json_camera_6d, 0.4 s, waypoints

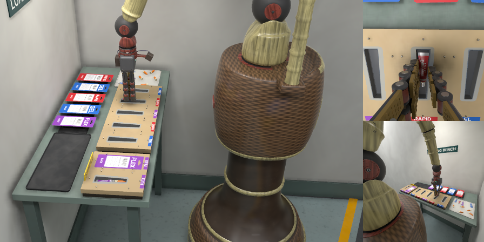R -199 -101 1640, -2 84 54, 0 -54 84, 14. Camera 871, 3 -84 -54
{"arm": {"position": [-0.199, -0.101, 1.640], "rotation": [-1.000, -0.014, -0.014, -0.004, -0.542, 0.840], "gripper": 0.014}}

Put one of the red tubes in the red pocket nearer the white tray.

{"arm": {"position": [-0.199, -0.096, 1.643], "rotation": [-1.000, -0.014, -0.020, -0.009, -0.542, 0.840], "gripper": 0.029}}
